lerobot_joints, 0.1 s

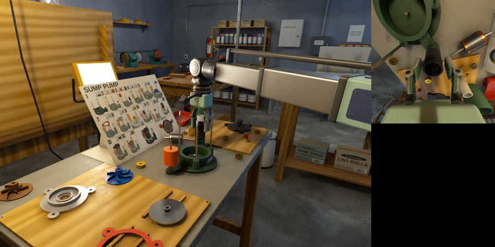R joints 23 92 177 155 0 -93 -101, 779 -305 93, 0 0 -100, 98 -20 0, 52. Torso joints 667. Base. Camera 372 487 406, 49 -81 -32, -86 -52 2
{"j1.pos": 22.7, "j2.pos": 92.4, "j3.pos": 177.5, "j4.pos": 154.6, "j5.pos": 0.0, "j6.pos": -92.7, "j7.pos": -101.2, "grip.pos": 54, "t1.pos": 666.5, "forward.pos": 0.0, "left.pos": 0.0, "turn_left.pos": 0.0}

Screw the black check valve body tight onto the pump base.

{"j1.pos": 22.7, "j2.pos": 92.4, "j3.pos": 177.2, "j4.pos": 154.8, "j5.pos": -0.2, "j6.pos": -92.7, "j7.pos": -127.3, "grip.pos": 54, "t1.pos": 666.5, "forward.pos": 0.0, "left.pos": 0.0, "turn_left.pos": 0.0}
